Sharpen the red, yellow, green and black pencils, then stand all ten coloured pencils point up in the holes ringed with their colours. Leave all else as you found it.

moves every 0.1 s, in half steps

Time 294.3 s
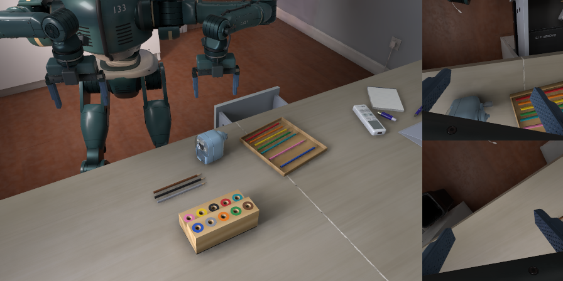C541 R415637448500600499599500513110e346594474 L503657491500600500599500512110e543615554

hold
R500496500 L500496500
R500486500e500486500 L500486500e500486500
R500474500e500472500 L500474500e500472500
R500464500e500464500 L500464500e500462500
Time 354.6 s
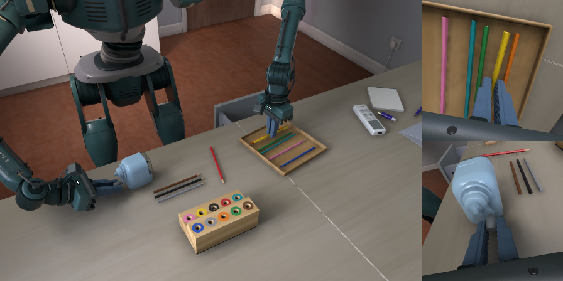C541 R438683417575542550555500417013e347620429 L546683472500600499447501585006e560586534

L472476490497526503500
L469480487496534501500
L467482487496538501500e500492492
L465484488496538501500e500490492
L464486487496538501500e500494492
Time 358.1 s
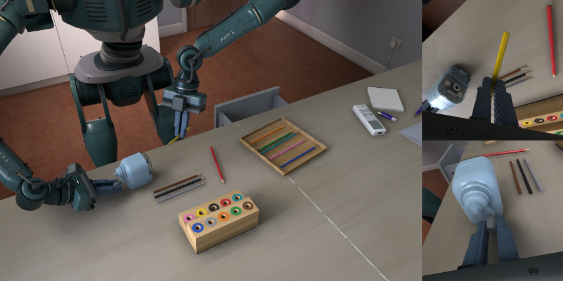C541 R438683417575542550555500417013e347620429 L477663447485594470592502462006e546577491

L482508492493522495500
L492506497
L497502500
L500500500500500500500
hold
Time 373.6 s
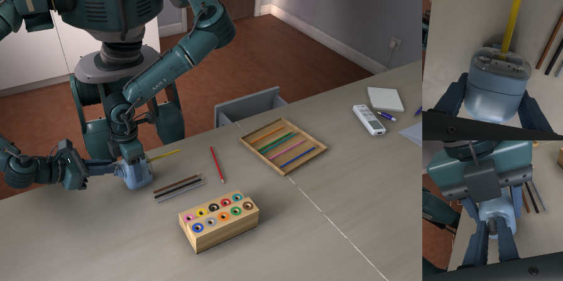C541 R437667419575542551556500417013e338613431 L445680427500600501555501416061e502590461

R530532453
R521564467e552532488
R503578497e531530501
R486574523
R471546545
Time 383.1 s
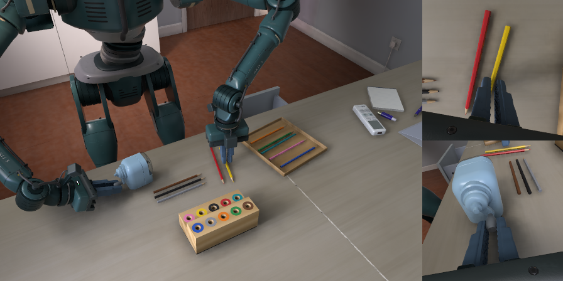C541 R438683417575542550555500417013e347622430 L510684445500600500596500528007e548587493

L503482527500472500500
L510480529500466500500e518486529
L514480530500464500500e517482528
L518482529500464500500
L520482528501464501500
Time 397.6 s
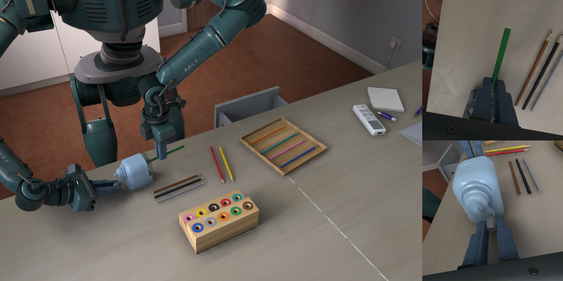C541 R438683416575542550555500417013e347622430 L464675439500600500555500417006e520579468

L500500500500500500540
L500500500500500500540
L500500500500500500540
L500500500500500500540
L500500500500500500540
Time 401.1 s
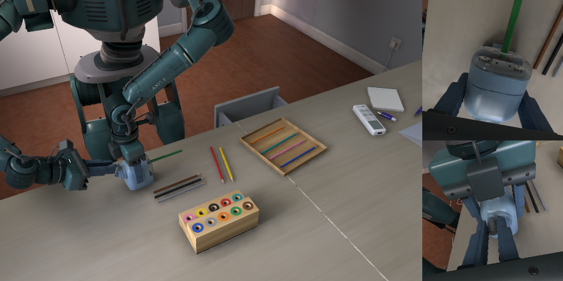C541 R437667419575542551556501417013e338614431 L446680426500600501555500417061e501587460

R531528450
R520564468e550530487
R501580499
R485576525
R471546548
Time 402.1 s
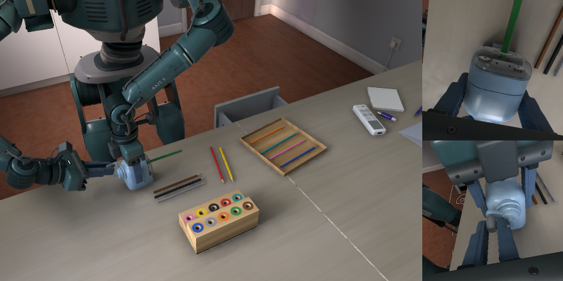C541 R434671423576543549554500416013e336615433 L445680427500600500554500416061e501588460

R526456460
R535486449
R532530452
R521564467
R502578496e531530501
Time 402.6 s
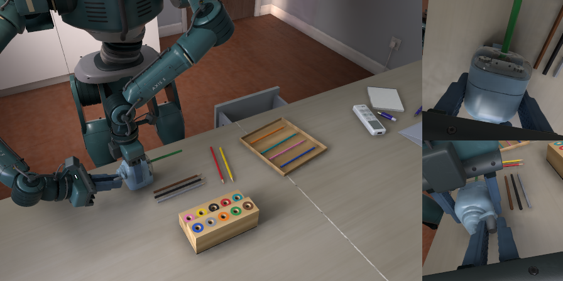C541 R441675413576541550555500416013e347619429 L446680427500600501555500416061e501588460

R485574525
R470548547
R463512555
R468470548
R479438533
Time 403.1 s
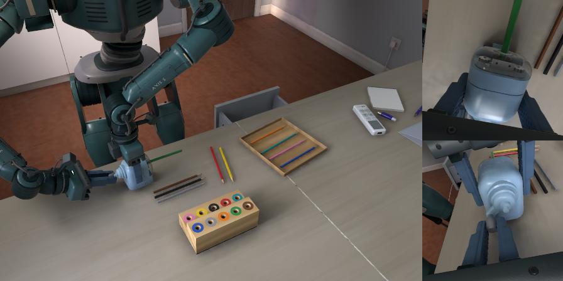C541 R433679424576542550555500416013e340619433 L446680427500600501555501416061e501588460

R497426503
R515432478
R527458459
R535488449
R532528452
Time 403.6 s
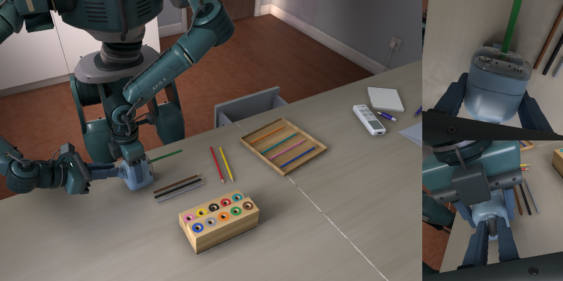C541 R439668416575542551555500417013e341615430 L446680427500600501555501417061e501588460

R520564468
R500578497e532530503
R483576526
R470548547
R465512554
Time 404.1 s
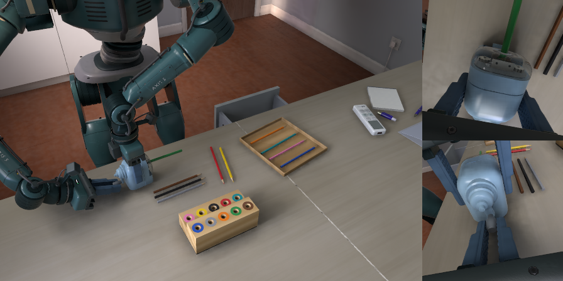C541 R437683419576542550555500416013e346622431 L446680427500600501554501416061e501588460

R470470547
R479440533
R497426503
R512430478
R526458460
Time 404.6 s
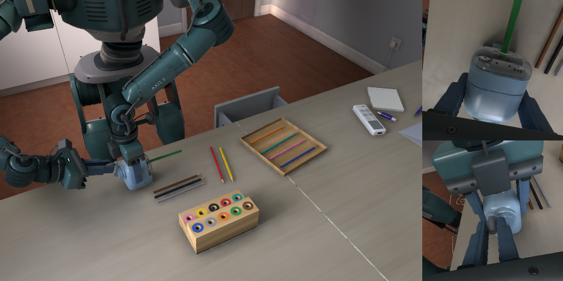C541 R435668421575543550555500416013e336614433 L445680427500600501554501416061e501588460

R533490451
R530530453
R521562467
R502578496
R485576525e505524512
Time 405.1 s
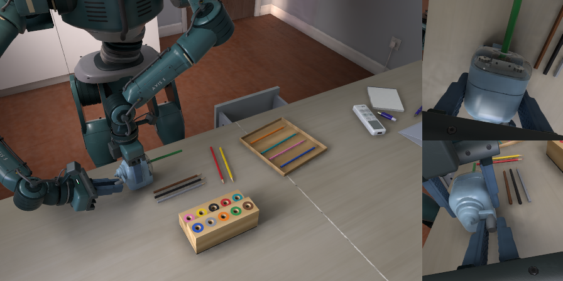C541 R440680414576542550554500416013e348621430 L446680427500600501554501416061e501588460

R469548550
R463510555
R470470547
R480440532
R497426503
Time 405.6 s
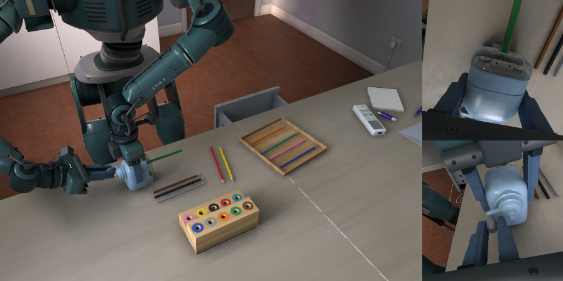C541 R433674425576543549554500416013e337617434 L446680427500600501555501416061e501588460

R514432479
R527458459
R533490451
R532530452
R521562467
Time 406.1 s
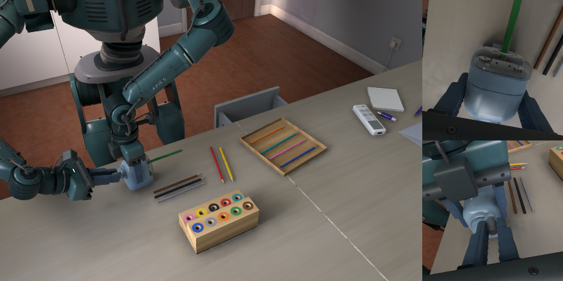C541 R440671414576542550555500417013e344617429 L446680427500600501555501417061e501588460

R500574497
R485570522
R485544525
hold
R499504501
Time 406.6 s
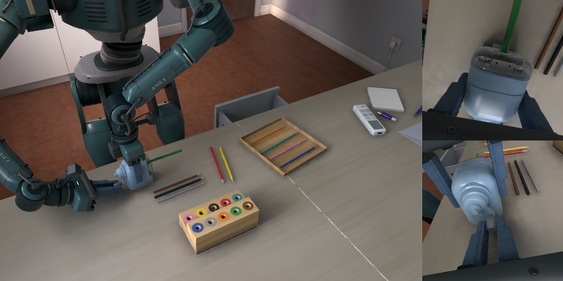C541 R439682416576542550555500416013e347623431 L446680427500600501555501416061e501588460

hold
hold
hold
hold
R485502522e478490506
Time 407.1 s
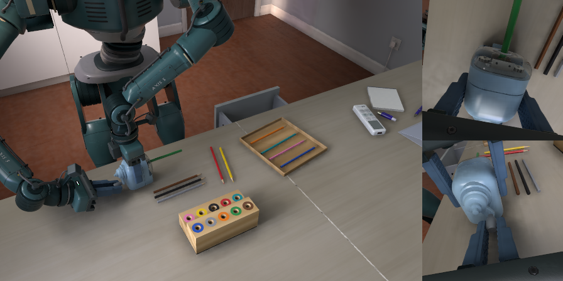C541 R438683417576542550555500416013e347623431 L446680427500600501555501416061e501588460

R472498544e458482514
R471470545
R480442532
R497428503
R514432477
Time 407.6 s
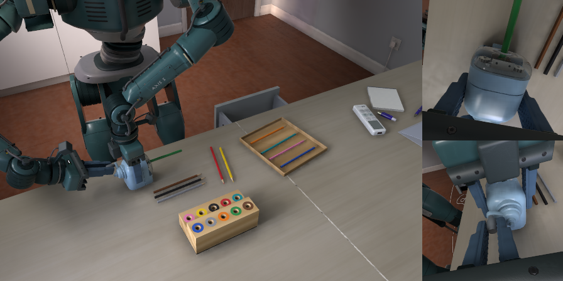C541 R434671423576543549555500416013e336615433 L445680427500600501554501416061e501588460

R529458457
R535488449
R530530453
R521562467
R503578497
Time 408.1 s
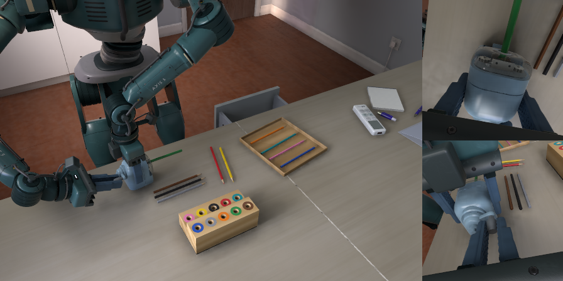C541 R441675413576542550555500416013e347619429 L446680427500600501555501416061e501588460

R485574525
R470548547
R465512554
R470470547e444468513
R479438533
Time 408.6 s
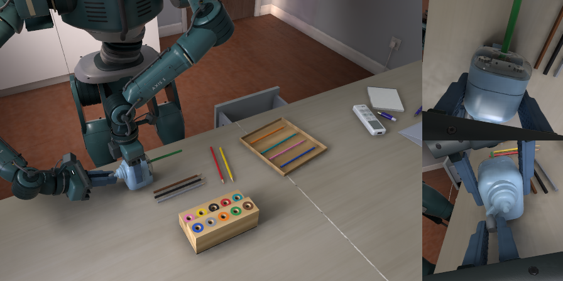C541 R433679424576542550555500416013e340620434 L446680427500600501555501416061e501588460

R497426503
R514432477
R527458459
R535488449
R530530453
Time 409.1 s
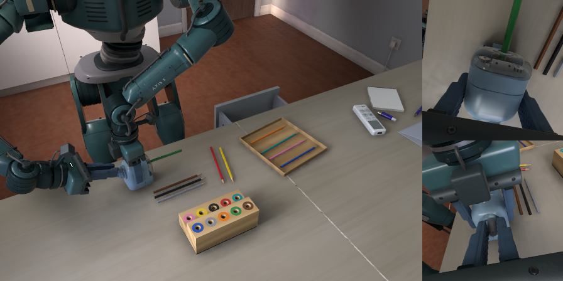C541 R439668416576542551555500417013e341615430 L446680427500600501555501417061e501588460

R521562467
R501578499
R485574525
R470548547
R465514554
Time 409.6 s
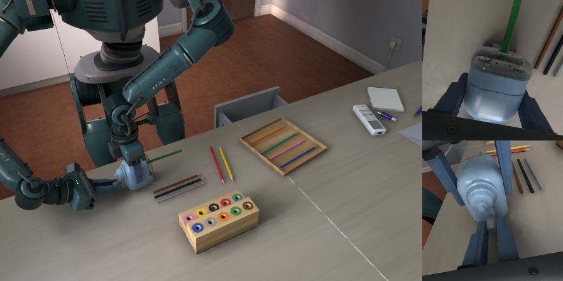C541 R437683419576542550555500416013e346623432 L446680427500600501555501416061e501588460

R470472547e444468513
R479440533
R497426503
R514432477
R526458457
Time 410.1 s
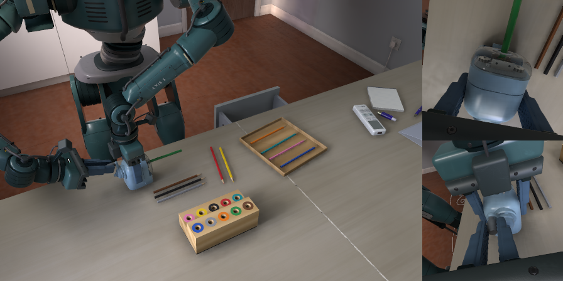C541 R435668421575543550555501416013e336614433 L445680427500600501555501416061e501588460

R533490451
R530530453
R521562467
R503576497
R485572525
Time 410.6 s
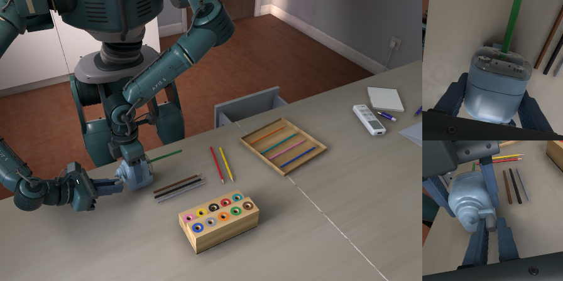C541 R440680414576542550554500416013e348622430 L446680427500600501554501416061e501588460

R470544547
R465510556e454488521
R468468548
R479440530
R497426503
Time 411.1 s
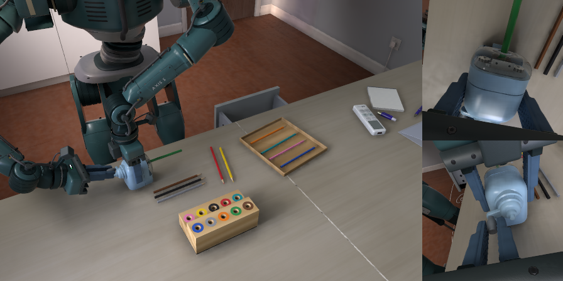C541 R433674425576542550555500416013e337618434 L446680427500600501555501416061e501588460

R514430477
R528458456
R533492451
R530530453
R520562468
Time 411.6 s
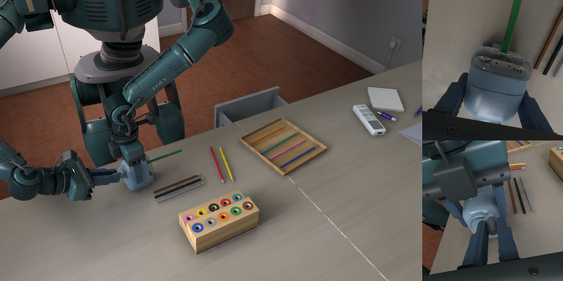C541 R440671414576542551555501417013e344618429 L446680427500600501555501417061e501588460

R503578497
R485574525
R471544545e474506519
R466510552
R470470547
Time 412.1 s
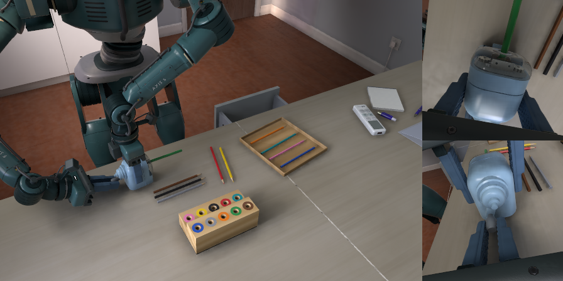C541 R435682422576542550555501416013e343622433 L446680427500600501555501416061e501588460

R479440530
R497424503
R514430477
R527458459
R533490451
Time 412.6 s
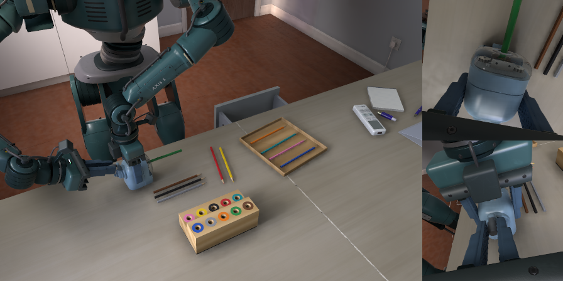C541 R437667418575542550555501417013e338615432 L446680427500600501555501417061e501588460

R530530453
R521560467
R501574499
R485568522
R486542523
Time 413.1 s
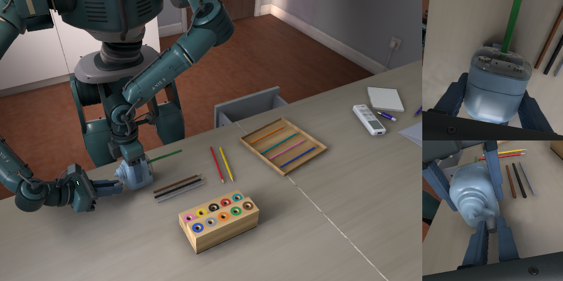C541 R439682416576541550555501417013e348623431 L446680427500600501555501416061e501588460

R495514510
R499506501 L503504500
L503500500499500499512
hold
hold
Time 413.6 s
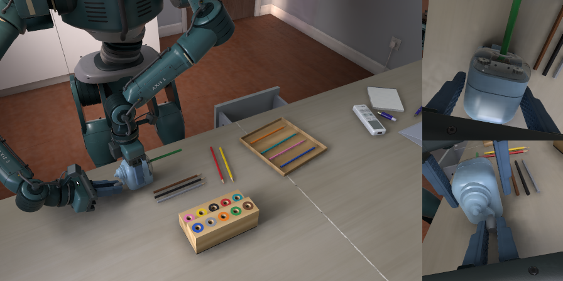C541 R439682416576542550555500417013e347624432 L446680427501600501555500416073e501588460

hold
L501498501
L515496511499500501500
L533492521e539476510
L548486529498500504500e550472514
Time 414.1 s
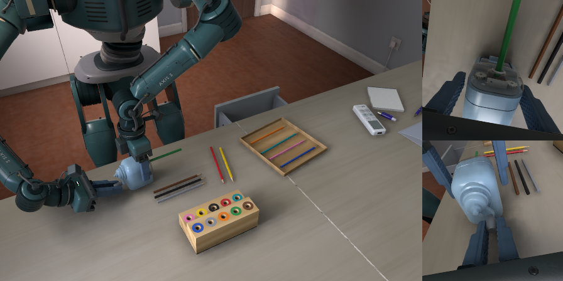C541 R439682416576542550555500417013e347624432 L451678430500600499555500416073e506585461

L551482532
L545486529500500503500
L534492523500500503500
L518498514
hold
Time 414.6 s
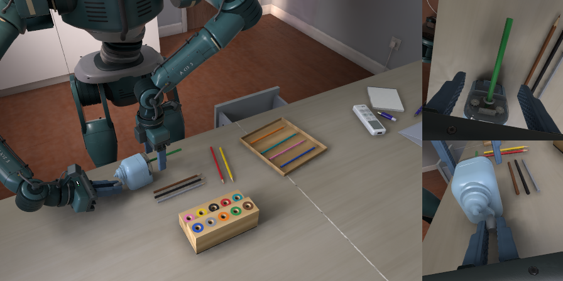C541 R439683416576542550555500417013e347623432 L460676436497600498555500416073e518580466

L500500500
L500500500500500500460
L500500500500500500460
L500500500500500500460
L499500499500500500460
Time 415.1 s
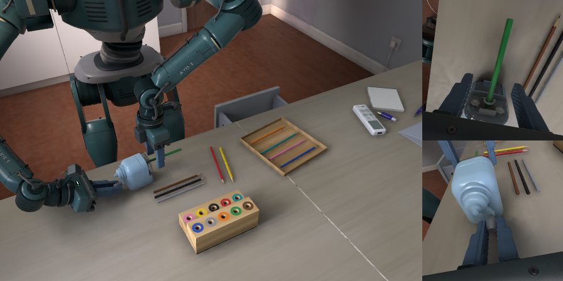C541 R439683416576542550555500417013e347623432 L460676436497600498555500416050e518580466

L499500499500500500460
L500500500500500500460
L500500500500500500464
hold
hold
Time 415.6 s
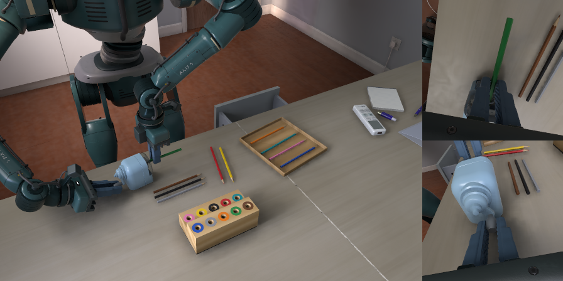C541 R439683416576542550555500417013e347624432 L460676436497600498555500416007e518580466

hold
hold
hold
hold
hold
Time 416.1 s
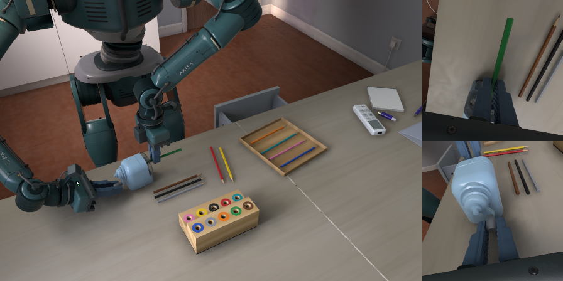C541 R439683416576542550555500417013e347624432 L460676436497600498555500416006e518580466

L517500509502500496500
L533498521505500493500
L545498529e528484515
L551500532e536482521
L552500534
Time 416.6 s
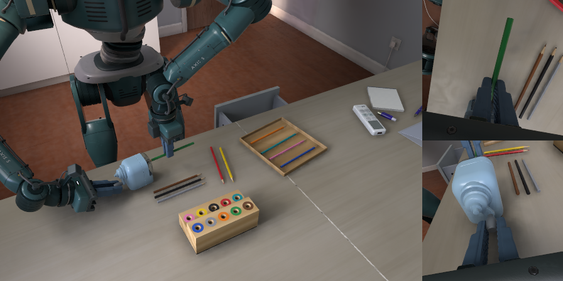C541 R439683416576542550555500417013e347624432 L470675443500600500555500416006e524577470

L552500534500498500500
L550498528500492500500e549504536
L549494521501484499500e548510538
L549496512501472499500e539510534
L548500505500466500500e535502533
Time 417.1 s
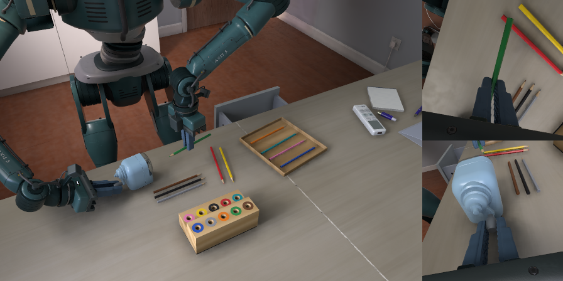C541 R439683416576542550555500417013e347624432 L484674448501600500568500426006e536577479

L548502502500464500500e532508533
Re502494496 L548504499500462500500e535520538
L548506499500462500500e534522537
L551506500500462500500e525510534
L551506500499464499500e523504528
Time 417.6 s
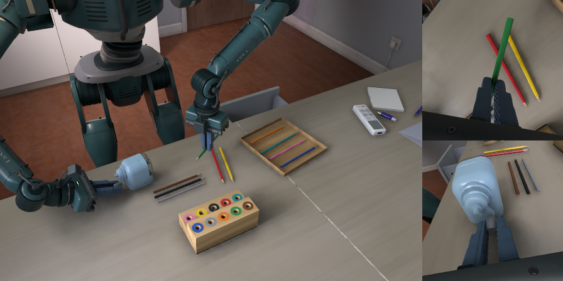C541 R439683416576542550555501417013e347623431 L498676448500600500589500455006e545581489

L550508498499464499500e519502526
L550510498500462500500
L548510497500462500500
L547510495500464500500
L548512497500464500500
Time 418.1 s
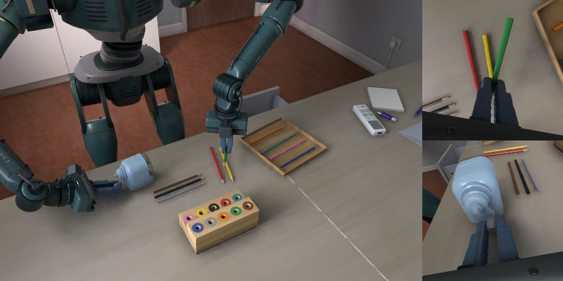C541 R439683416576542550555501417013e347623431 L512678447500600501599500490006e550582496

L548514497499462499500
L545516496499462499500
L540518496500466500500e506508513
L537520496500470500500e503508506
L527524497499482499500e500508500
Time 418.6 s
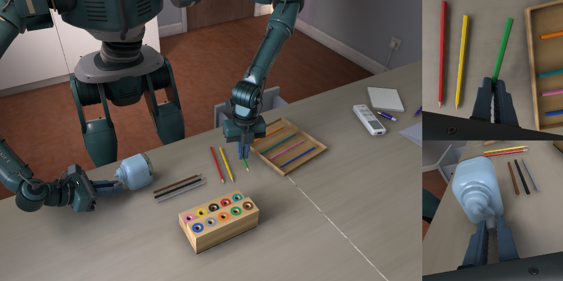C541 R439683416576542550555500417013e348623431 L523683446500600501598499522006e552585500

L516528499499494499500
L507526499
L503522500500500500510
L500512500
hold
